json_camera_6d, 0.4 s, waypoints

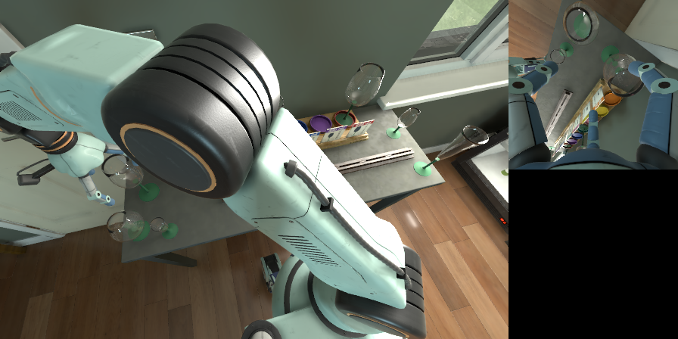R -357 19 512, 0 47 88, -23 -86 46, 113, tips 0 -64 147, 56 32 147, -56 32 146. Base. Head -14 62. Camera 717, 0 -47 -88
{"arm": {"position": [-0.357, 0.019, 0.512], "rotation": [-0.972, 0.208, -0.108, -0.235, -0.857, 0.459], "gripper": 0.113, "thumb": [0.000, -0.064, 0.147], "index": [0.056, 0.032, 0.147], "middle": [-0.056, 0.032, 0.146]}, "base": [0.000, 0.000, 0.000], "head": [-0.240, 1.086]}

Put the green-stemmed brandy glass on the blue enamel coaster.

{"arm": {"position": [-0.389, 0.105, 0.521], "rotation": [-0.972, 0.207, -0.111, -0.235, -0.855, 0.462], "gripper": 0.114, "thumb": [0.000, -0.065, 0.147], "index": [0.056, 0.033, 0.147], "middle": [-0.056, 0.032, 0.147]}, "base": [0.000, 0.000, 0.000], "head": [-0.238, 1.086]}
